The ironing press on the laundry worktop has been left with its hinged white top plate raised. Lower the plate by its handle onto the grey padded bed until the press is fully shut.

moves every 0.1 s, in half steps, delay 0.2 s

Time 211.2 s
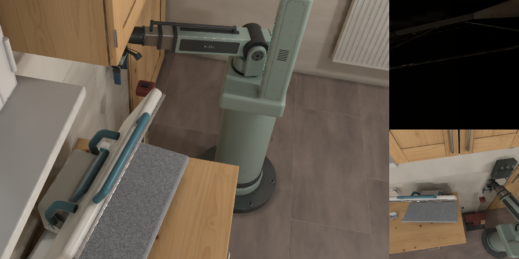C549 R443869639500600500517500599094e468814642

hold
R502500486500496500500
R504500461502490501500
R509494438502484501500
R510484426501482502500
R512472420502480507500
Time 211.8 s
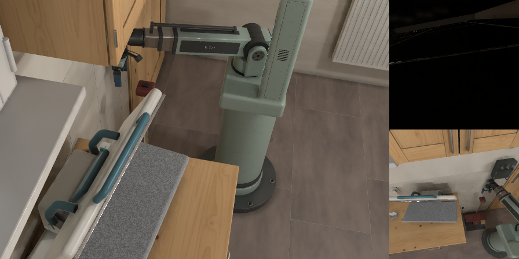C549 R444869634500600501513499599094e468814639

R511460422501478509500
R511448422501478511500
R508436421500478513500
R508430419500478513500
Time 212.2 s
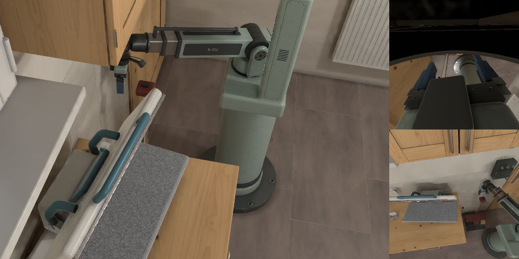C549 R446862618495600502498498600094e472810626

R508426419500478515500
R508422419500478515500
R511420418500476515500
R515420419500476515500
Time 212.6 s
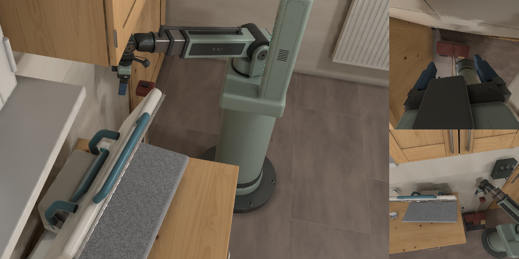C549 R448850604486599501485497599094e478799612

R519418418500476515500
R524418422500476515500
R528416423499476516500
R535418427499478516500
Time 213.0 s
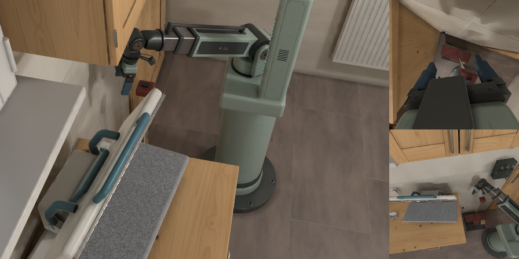C549 R451831585475597498467493594094e485786600

R542418431499478516500
R549418436499476516500
R554418439498478514500
R558418440497478516500
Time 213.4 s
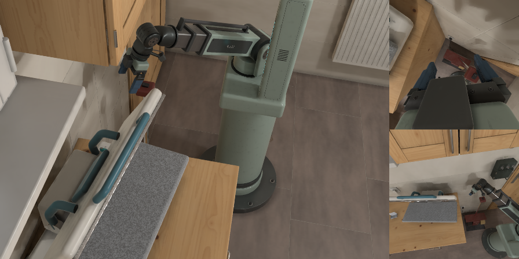C549 R459813570464593493453489588094e496772589

R561418445497478516500
R563418446499476516500
R565418447497476516500
R565422447498478514500
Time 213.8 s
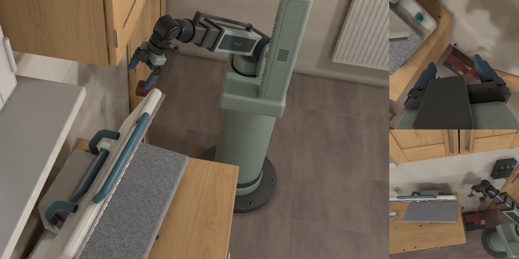C549 R470798560457589486443484580094e510760583

R565418445498478514500
R560420441498478512500
R559420439500478513500
R555420431500478513500
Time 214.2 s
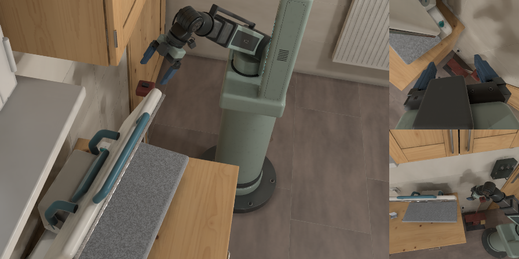C549 R485779547449583477431478569094e524749577

R548422425501478511500
R539422420503480509500
R531428413506482508500
R522434408506486506500
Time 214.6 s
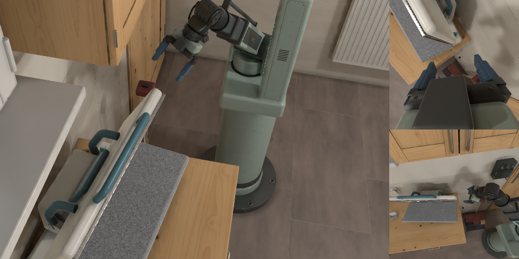C549 R496763533447579469424471558094e534736568

R511438403506486506500
R502442398509488505500
R494448398511490505500
R488456396511492505500
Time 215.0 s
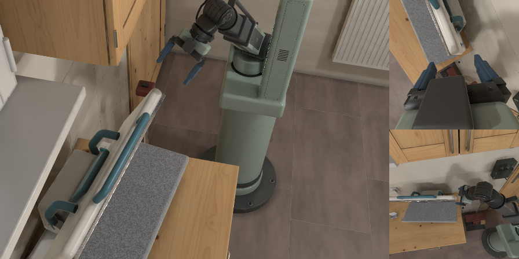C549 R500749514446578468420464548094e538723552

R480462394511492504500
R476468394511492504500
R470472393511494504500
R468478392511496504500
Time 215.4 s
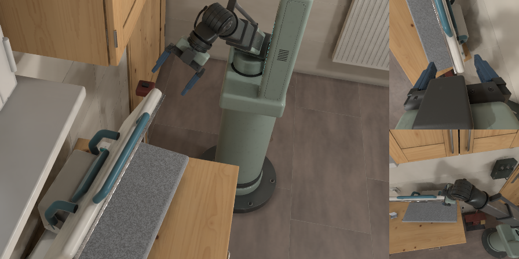C549 R497741495446579471418459541094e536712529

R465484395512496502500
R462492392512496502500
R459498395512498502500
R458506397512498502500
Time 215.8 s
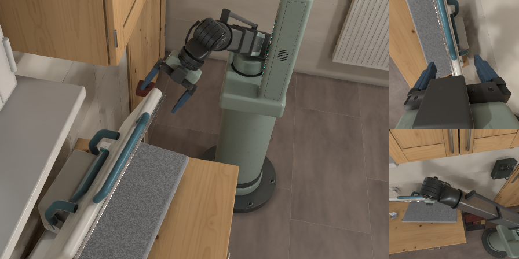C549 R491736473445580476418454534094e530705505

R457514401512498502500
R461518415511498499500
R469516436
R481512461502500499500
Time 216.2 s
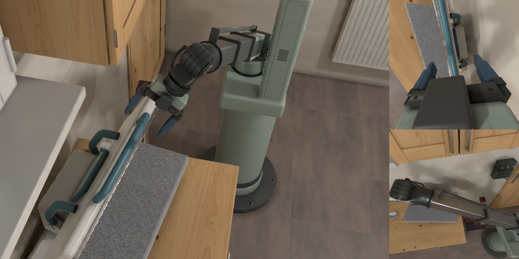C549 R481738449445582483418450528094e521704481

R491506483
hold
hold
R500502500500500500460
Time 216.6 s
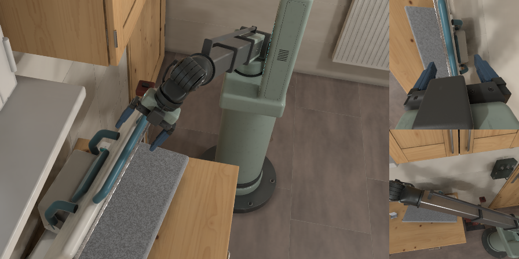C549 R478740442445582485418450527094e517706470

R493518496500500500460
R484538491500500500460
R476554490
R472560489500500500460
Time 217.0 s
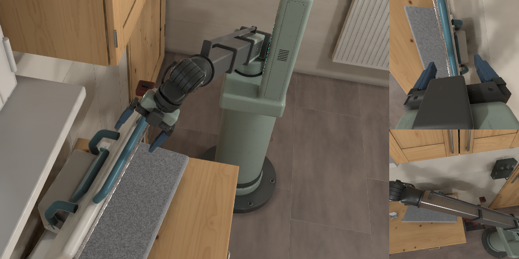C549 R477742441445582485418450527093e516707470

R470556489500500500465
R472548489500500500460
R477538493500500500460
R483528495500500500460
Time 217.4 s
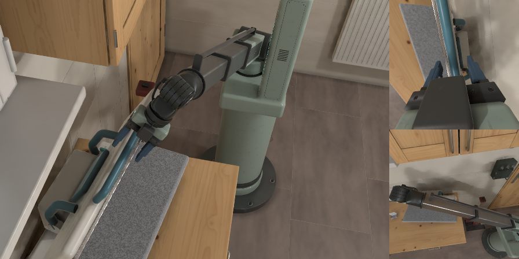C549 R472752439445582485418450527061e512717468

R490514497500500500460
R496506499500500500466
hold
hold
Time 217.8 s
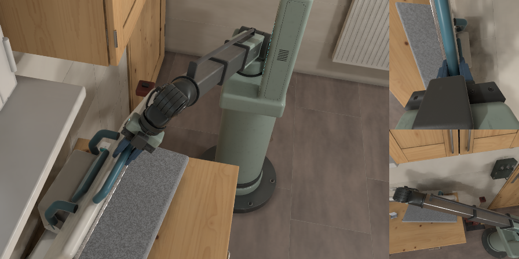C549 R468759438445583485417450526026e508722467

R509508497501500502500
R523518493502500507500
R544536486503500511500
R556548482503500511500
R565562478505500512500
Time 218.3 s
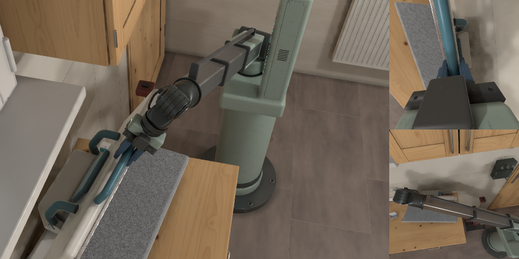C549 R470760438443581486419448526026e511724466

R567572479506500514500
R567582479505500516500
R562584481505500516500
R555588484506500514500
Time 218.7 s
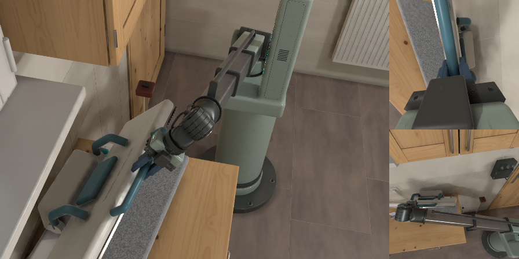C549 R480768434436576488424440525026e526737462

R551592484505500516500
R543594488505500516500
R541600490505500516500
R532598491506500514500
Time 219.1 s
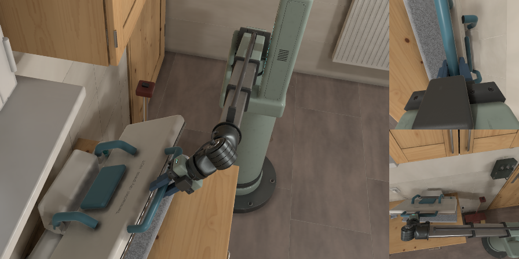C549 R492785431426567491433429522026e541757458

R527602494506500514500
R520596496506500514500
R513590498504500514500
R508576500503500511500
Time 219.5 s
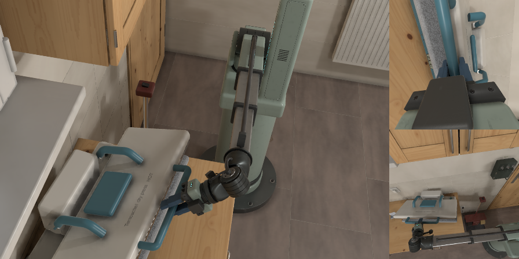C549 R499807428417556494444419518026e551780455

R504566501503500509500
R501548502503502505500
R501536502501502504500
R501524502501500502500
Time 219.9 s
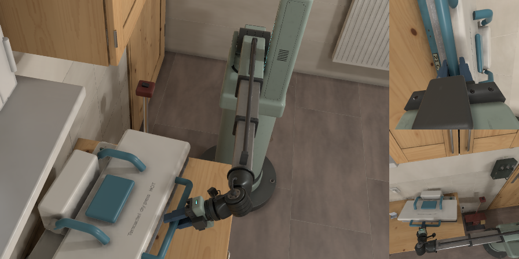C549 R501823428412547496452413515026e555799455

R501516502501500502500
hold
hold
R503506503501500498515
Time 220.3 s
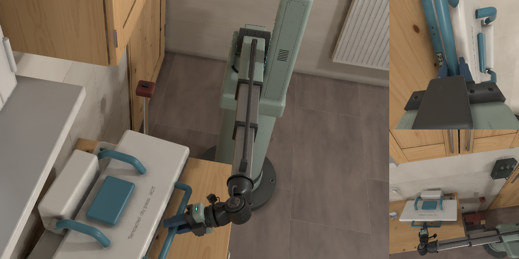C549 R501829428410544497456411515026e556806454

hold
hold
R500500500
R502496499500500500540
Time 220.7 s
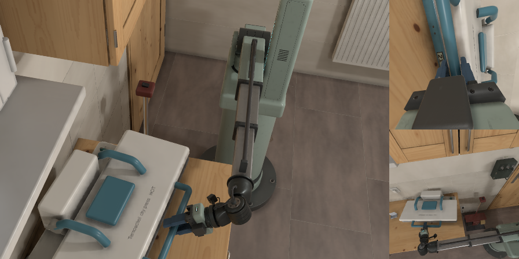C549 R501830428411545497455412514036e556807454

R519486500500500500540
R539472502500500500540
R554452502500500500535
R558434501
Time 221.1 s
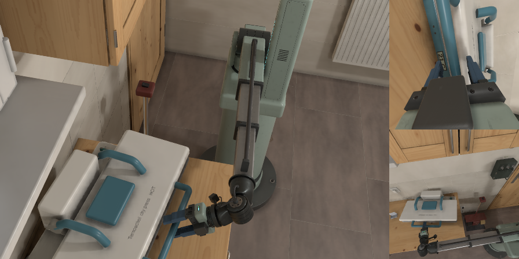C549 R503828428411545497455412514063e557806454

R552422501
R542414500
R531408501
R523412501
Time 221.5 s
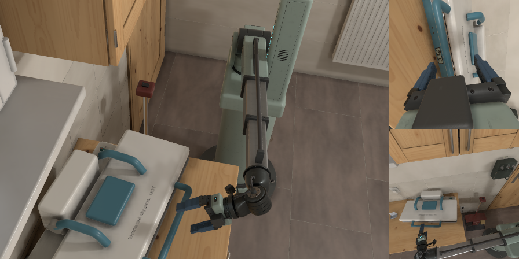C549 R514814429411545497455412514094e567795455

R514430502
R506448500
R502474499
R500490500
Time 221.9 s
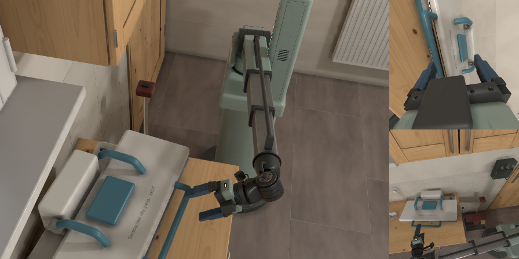C549 R519798429411545497455412514094e572779455

hold
hold
hold
hold
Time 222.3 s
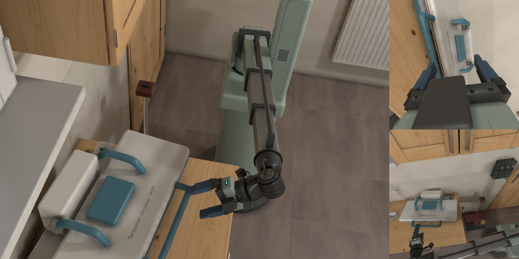C549 R519796429411545497455412514094e572776455

hold
hold
hold
hold
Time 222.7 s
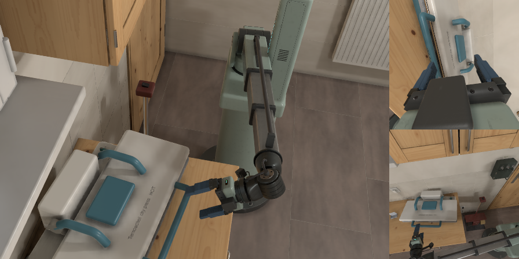C549 R519796429411545497455412514094e572776455

hold
hold
hold
hold
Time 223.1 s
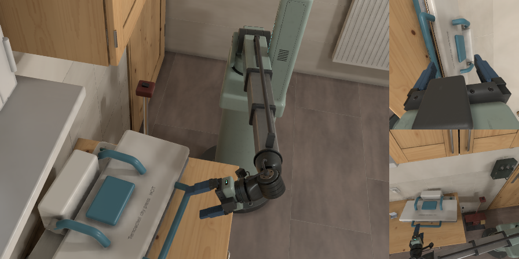C549 R519796429411545497455412514094e572776455

done
